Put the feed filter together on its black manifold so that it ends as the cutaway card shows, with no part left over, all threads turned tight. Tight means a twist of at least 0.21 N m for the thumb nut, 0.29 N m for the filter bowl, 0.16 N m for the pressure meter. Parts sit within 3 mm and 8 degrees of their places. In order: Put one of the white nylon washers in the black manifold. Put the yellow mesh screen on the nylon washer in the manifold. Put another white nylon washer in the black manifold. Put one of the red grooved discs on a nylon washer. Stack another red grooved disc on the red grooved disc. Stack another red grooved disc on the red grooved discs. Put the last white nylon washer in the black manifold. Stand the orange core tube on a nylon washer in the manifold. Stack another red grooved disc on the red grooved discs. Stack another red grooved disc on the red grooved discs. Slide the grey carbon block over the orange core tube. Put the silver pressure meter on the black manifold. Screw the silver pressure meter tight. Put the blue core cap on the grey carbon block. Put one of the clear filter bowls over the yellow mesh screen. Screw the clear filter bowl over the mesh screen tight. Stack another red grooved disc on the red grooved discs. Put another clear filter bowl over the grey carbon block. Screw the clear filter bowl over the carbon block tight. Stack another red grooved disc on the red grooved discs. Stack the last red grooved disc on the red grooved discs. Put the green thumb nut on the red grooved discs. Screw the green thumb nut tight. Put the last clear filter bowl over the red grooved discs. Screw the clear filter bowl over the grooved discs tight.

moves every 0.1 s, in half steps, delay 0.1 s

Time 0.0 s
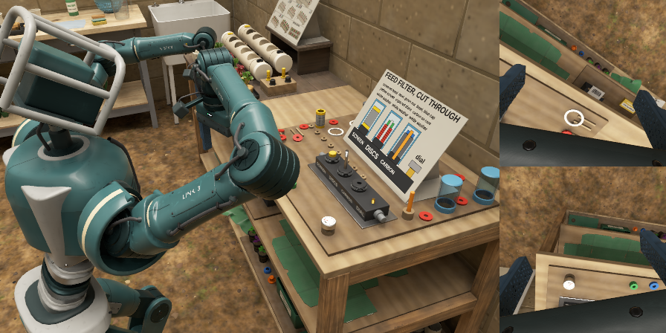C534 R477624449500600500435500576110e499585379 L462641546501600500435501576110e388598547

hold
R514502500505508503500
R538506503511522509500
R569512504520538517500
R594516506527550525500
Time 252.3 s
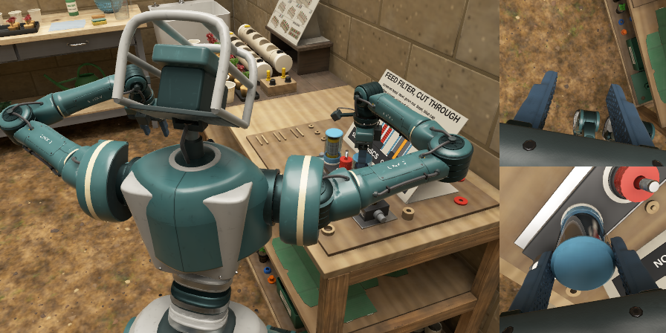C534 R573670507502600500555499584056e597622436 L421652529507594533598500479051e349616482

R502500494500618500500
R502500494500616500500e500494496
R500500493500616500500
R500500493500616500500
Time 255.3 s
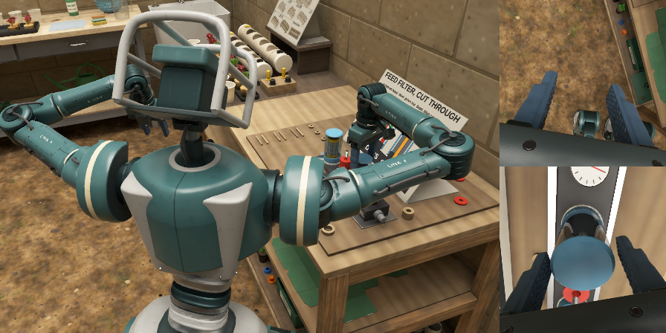C534 R573670506498600500427499431066e597619434 L421651529507594533598500479051e349616482

R497500498500390500500
R498500499500384500500
R500500500500384500500e499496502
R500500500500384500500
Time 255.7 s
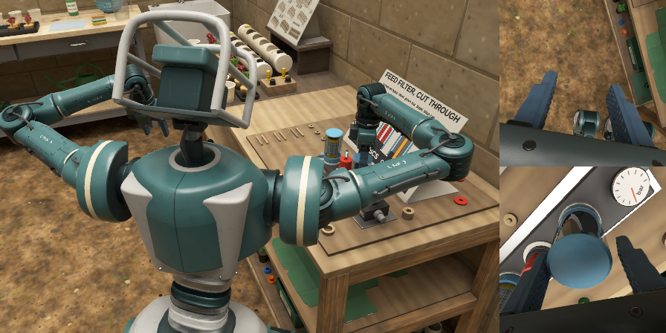C534 R573670506498600499511499401066e597620435 L421651529507594533598500479051e349616482

R500498500500384500500
R502500501500384500500
R502500501501382498500
R500500500501384498500
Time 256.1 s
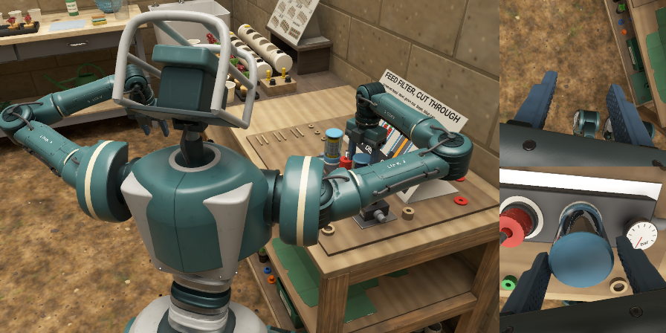C534 R573670506500600498575499434066e597621436 L421651529507594533598500479051e349616482

R500500500500384500500e500500500
R500500500500384500500
R500500500500382500500
R501500498500382500500
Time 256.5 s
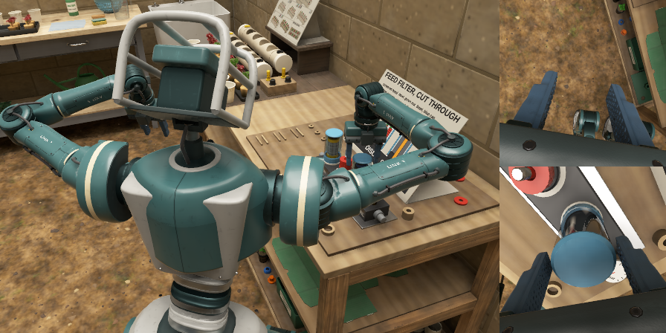C534 R573670506501600498599499512066e597621436 L421651529507594533598500479051e349616482

R502500501500382500500e502496494
R502500501500384500500
R499500502500384500500
R500500500500386500500
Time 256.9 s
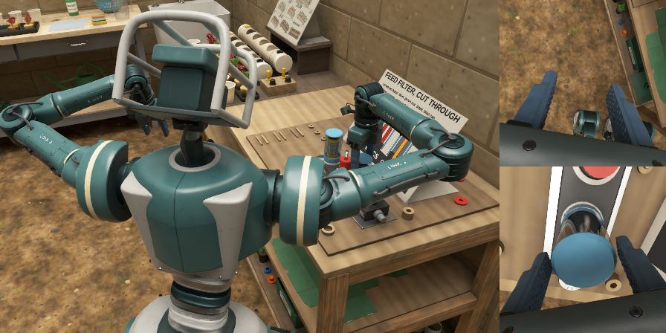C534 R573670506502600500548499588066e597622435 L421651529507594533598500479051e349616482

R500500500500382500500
R500500500500382500500
R500500500500382500500
R499500502500384500500e500498500
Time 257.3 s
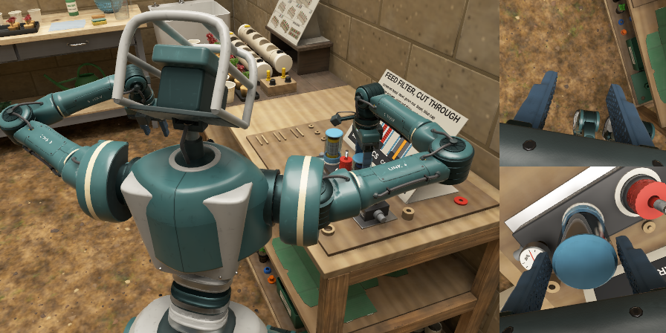C534 R573670506501600501476499597066e598623434 L421651529507594533598500479051e349616482

R500500500500382500500
R500500500500388500500
R500500500500422500500
R500500500500466500500
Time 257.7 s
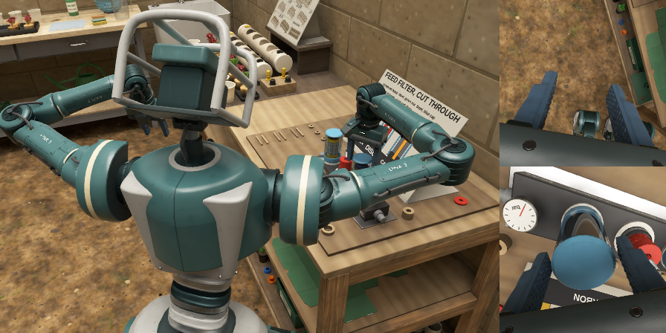C534 R573670506500600502417499555066e598623434 L421651529507594533598500479051e349616482

hold
hold
R500500500501502498483
hold
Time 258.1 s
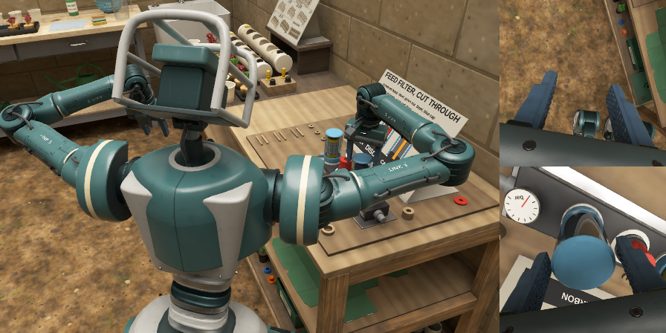C534 R573670506500600502415499552064e598623434 L421651529507594533598500479051e349616482

R500500500500500500500
hold
hold
hold
R500500500500548500500
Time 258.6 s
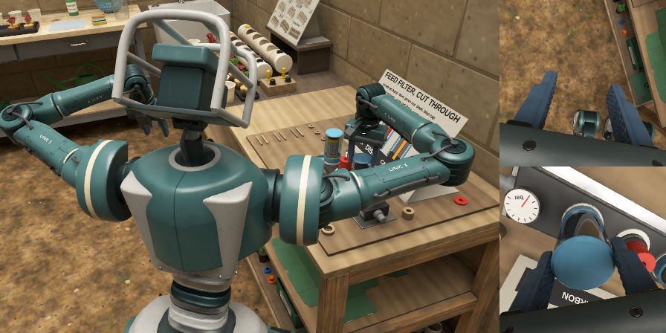C534 R573670506500600502416499555056e598623434 L421651529507594533598500479051e349616482

R500500500499598502500e498492503
R500500500499620502500
R501500498500620500500
R501500498500620500500
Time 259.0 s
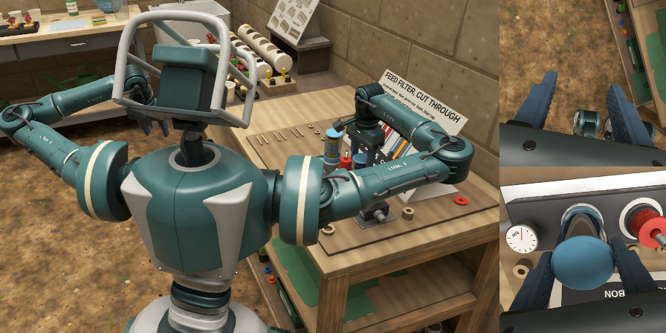C534 R573670506502600501486499599056e598622435 L421651529507594533598500479051e349616482

R501500498500622500500
R502500497500622500500e499496502
R502500497500622500500
R500500496500620500500
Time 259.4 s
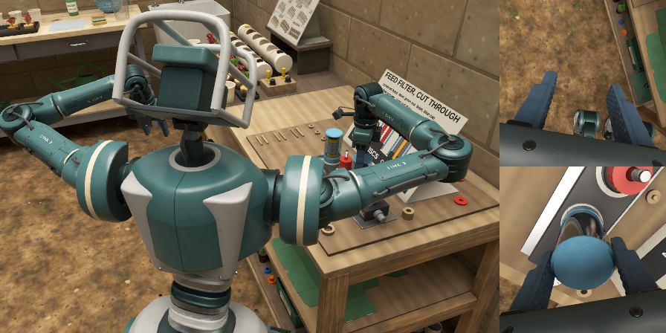C534 R573670507502600499567499574056e597622436 L421652529507594533598500479051e349616482

R502500494502620501500e500494496
R502500494502620501500
R500500493500620500500
R500500493497622501500
